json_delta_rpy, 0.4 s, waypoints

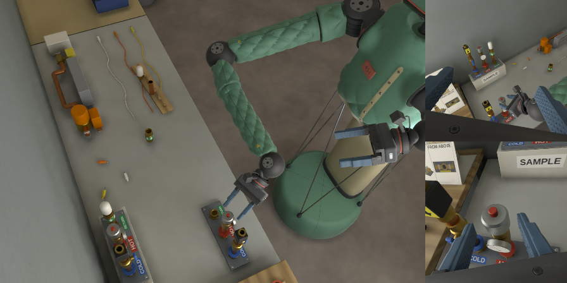R 779 164 220, 79 28 -55, 33 -94 0, 56. L 567 260 661, 83 -42 -38, -55 -75 -38, 110. Base. Camera 1135 555 1523, -27 -44 -86, -90 43 6

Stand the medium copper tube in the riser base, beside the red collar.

{"right": {"position": {"x": -10.5, "y": -153.5, "z": 4.4}, "rotation": {"roll": 0.3, "pitch": -0.1, "yaw": -8.4}}, "left": {"position": {"x": 0.2, "y": -0.6, "z": -0.1}, "rotation": {"roll": 0.1, "pitch": 0.0, "yaw": 0.0}}, "base": {"forward": -0.1, "left": 0.2, "turn_left": 0.0}}
